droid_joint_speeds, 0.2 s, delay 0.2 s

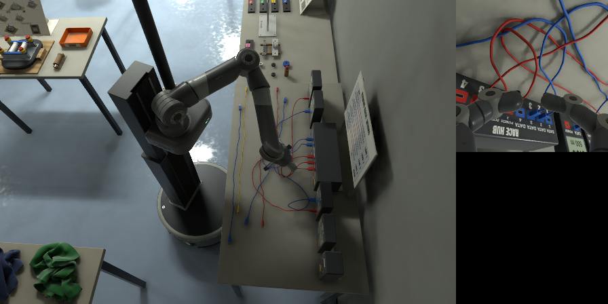R joints -64 83 -63 119 -30 -97 -2, 538 193 97, 16 44 -89, -87 49 8, 21, tips 0 -23 158, 30 125 156, 0 21 160, -30 125 157. Torso joints 911. Base. Camera 731 -588 1507, -30 42 -86, 89 45 -8

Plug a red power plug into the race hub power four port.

[-0.39, -0.06, 0.06, 0.04, -0.05, -0.01, -0.14, 0.86, 0.000, 0.000, 0.000, 0.000, 0.000, 0.000, 0.000, 0.000, 0.000, 0.000, 0.000, 0.000, -0.003, 0.000, 0.000, 0.00]
